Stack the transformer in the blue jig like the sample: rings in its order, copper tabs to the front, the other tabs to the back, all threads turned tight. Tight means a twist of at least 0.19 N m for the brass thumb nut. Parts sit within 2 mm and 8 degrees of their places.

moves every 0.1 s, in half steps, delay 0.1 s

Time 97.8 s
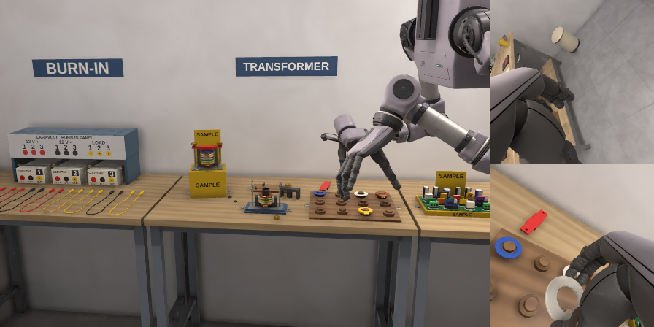C515 R595630715501600500533500594053t515511624i523579625m505580625r488541561l473539555e668578684 L569582502517595472599484505096t515512623i526395624m505394625r484394622l460398603e654570499

R371500501501460502500
R372502498501460502500
R370502499501460502500
R370500499499460503500
R373500500498460501500
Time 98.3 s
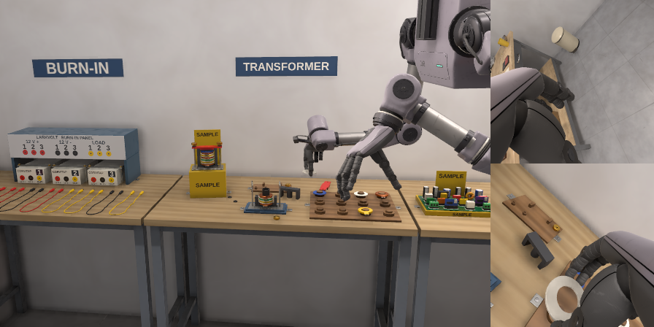C515 R560630714501600501496500600053t515511624i523579625m505580625r488541561l473539555e642583678 L570582502517595472599484505096t515512623i526395624m505394625r484394622l460398603e654570499

R373502500500460500500
R377506499501462502500
R387514500499466503500
R419542501499476503500
R452568500499484503500
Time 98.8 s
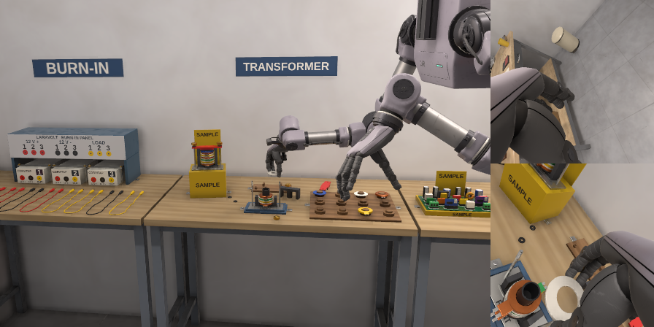C515 R526632714501600500461500592053t515511624i523579625m505580625r488541561l473539555e616579675 L569582502517595472599484505096t515512623i526395624m505394625r484394622l460398603e654570499

R479570497
R496552498
R502530499
R503510501
hold
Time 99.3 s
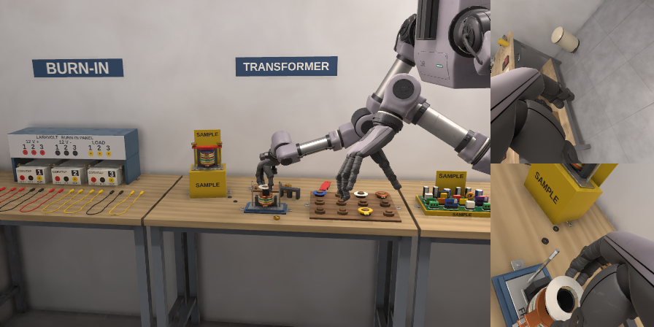C515 R520646714501600500454500589053t515511624i523579625m505580625r488541561l473539555e608576673 L570582502517595472599484505096t515512623i526395624m505394625r484394622l460398603e654570499

hold
hold
hold
R500504500503500498500
R499506503504500495500
R498508501502500496500
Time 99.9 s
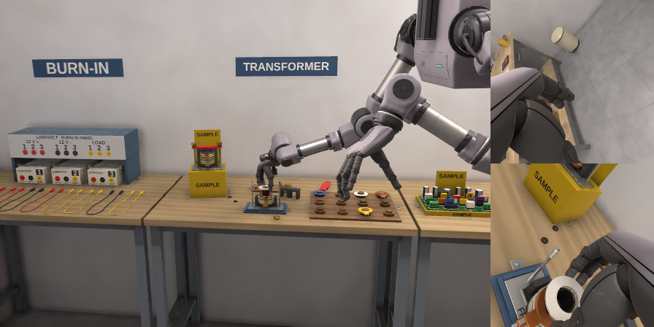C515 R520646714501600501454499589053t515511624i523579625m505580625r488541561l473539555e607576673 L570582502517595473599484505096t515512623i526395624m505394625r484394622l460398603e654570499

R498510501
R500516500
R502522499
R500524500
R499524498
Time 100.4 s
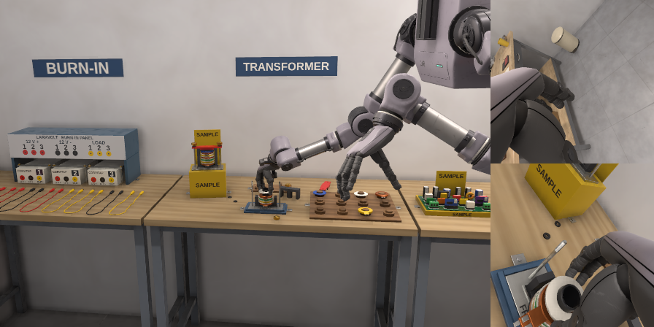C515 R520651715503600502454499589053t515511624i523579625m505580625r488541561l473539555e605574672 L569582502517595472599484505096t515512623i526395624m505394625r484394622l460398603e654570499

hold
R500504500
hold
R500500500
hold
Rt501503500i500498500
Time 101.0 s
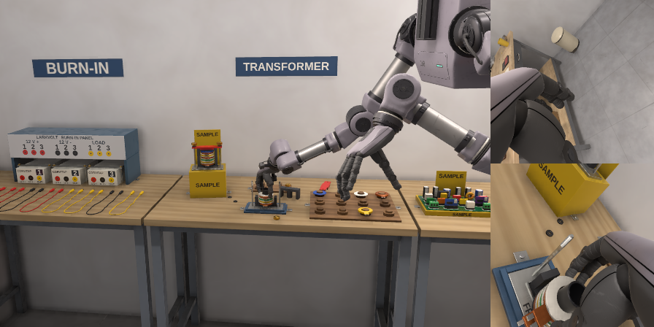C515 R520653714502600502454499589053t515511624i523579625m505580625r488541561l473539555e603573672 L569582502517595473599484505096t515512623i526395624m505394625r484394622l460398603e654570499

Rt500501500i500499500m500499500
R500500500500498500500t500499500i500501500m500501500
hold
R500496500t500499500i500501500m500502500
R498476501t500499500i500501500
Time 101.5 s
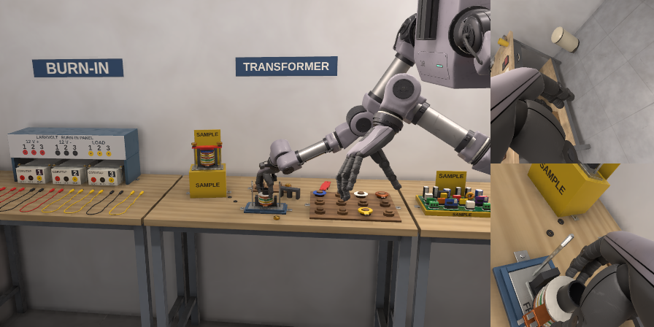C515 R520653714503600502454499589056t515510624i524580625m505581626r488541561l473539555e603574672 L569582502517595473599484505096t515512623i526395624m505394625r484394622l460398603e654570499

R501454502t500497500i500503500m500503500
R512430497t500494500i501508500m500507500r500499502l500500501
R531420492t500493500i501509500m500509500r500499503l500499503
R562444485t500496500r500499504l500499503
R594476479500498500500r500500503l500499503
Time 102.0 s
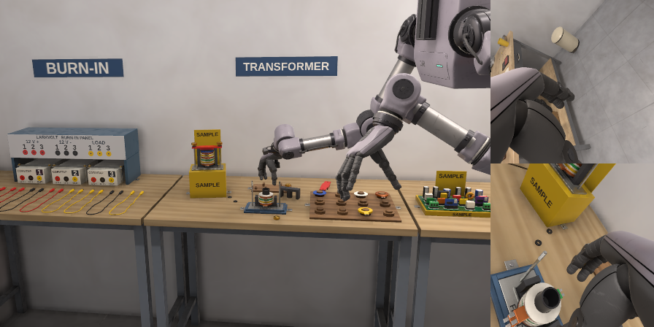C515 R524637713502600502454499589071t515503624i524589626m505589626r489540563l473538557e612578673 L569582502517595473599484505096t515512623i526395624m505394625r484394622l460398603e654570499

R617494474r500500502
R626502473498500501500
R623502472
R623502472
R623504472
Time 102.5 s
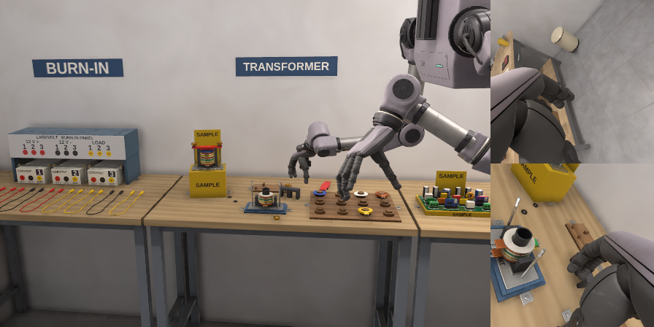C515 R556635706501600502453499588073t515503624i524590626m505591626r489540566l473537559e646584674 L570582502517595473598484505096t515512623i526395624m505394625r484394622l460398603e654570499

R627504471498498501500
R624502471
R623508472
R620530471
R623554472
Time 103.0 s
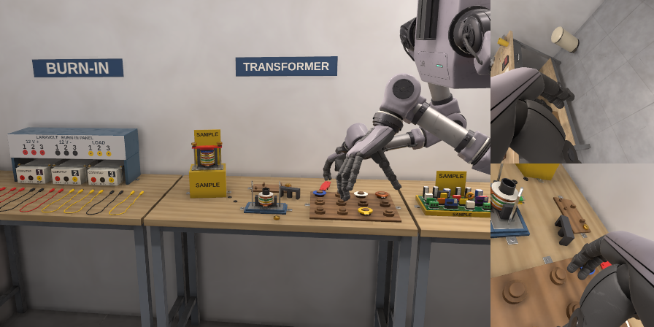C515 R587636699500600501452499588073t515503624i524590625m505591626r489540566l473537559e680577669 L569582502517595473598484505096t515512623i526395624m505394625r484394622l460398603e654570499

R614576473498500501500
R597588477
R567578485497498499500
R533554492
R511526498
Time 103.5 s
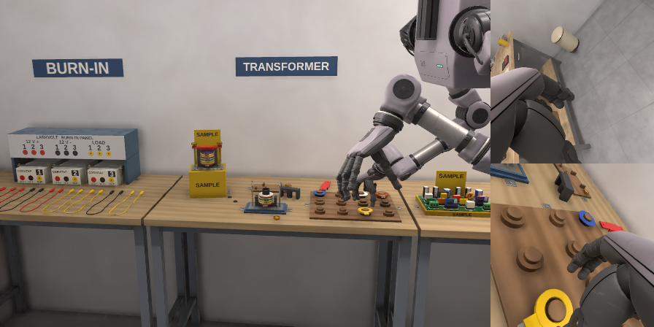C515 R615655693500600501451499587073t515503624i524590625m505591626r489540566l473537559e697567663 L570582502517595472598484505096t515512623i526395624m505394625r484394622l460398603e654570499

R502506499
hold
hold
R498518501t500504500i500497500m500497500
R497534499t500507500i499493500m500493500
R497526499t500510500i499491500m500490500
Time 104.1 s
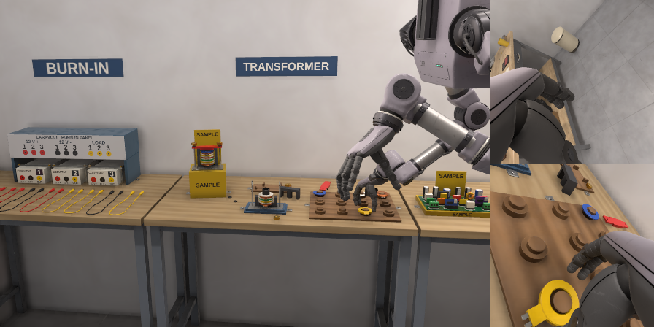C515 R616661692500600500451500587069t515505624i524589625m505589626r489540566l473537559e696568663 L570582502517595473599484505096t515512623i526395624m505394625r484394622l460398603e654570499

R500512500t500511500i499490500m500489500
Rt500501500i500499500m500499500
Rt501503500i500499500m500499499r500500499l500500499
Rt501507500i500498500m500498499r500500497l500500497
Rt501512499i500494500m500494499
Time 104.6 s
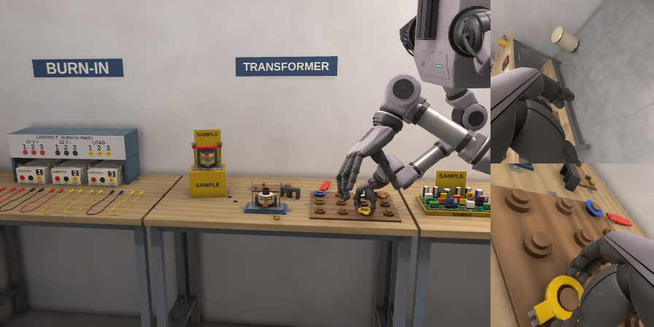C515 R616664692500600500451500587053t515513624i524581626m505581625r489540565l473537559e694569663 L569582502517595473599484505096t515512623i526395624m505394625r484394622l460398603e654570499

Rr500500497l500500497
Rt501512498i499493499m500494499r500500497l500500498
Rl500500498
Rr500500497l500500498
Rl500501498
